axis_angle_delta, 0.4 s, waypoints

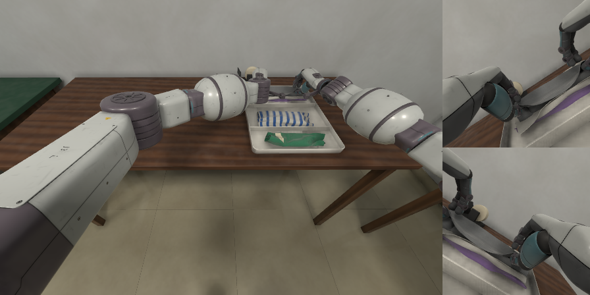R 1038 -389 870, 59 7 -81, 80 8 59, 12, tips 21 42 153, 30 74 154, 6 75 154. L 1035 -184 870, 58 -6 -81, -81 9 -58, 10, tips 21 -43 154, 30 -73 154, 6 -73 154. Base. Head 0 49. Camera 233 0 1321, 66 0 -75, 0 -100 0

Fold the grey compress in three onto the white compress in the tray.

right position: 0.2 0.1 0.1; gripper: 1.9; thumb: 0.0 -0.4 0.0; index: 0.0 0.3 0.0; middle: 0.0 0.3 0.0
left position: 0.2 0.0 0.1; gripper: 1.7; thumb: 0.0 0.4 0.0; index: 0.0 -0.3 0.0; middle: 0.0 -0.4 0.0
base: 0.0 0.0 0.0
head: 0.1 -0.1
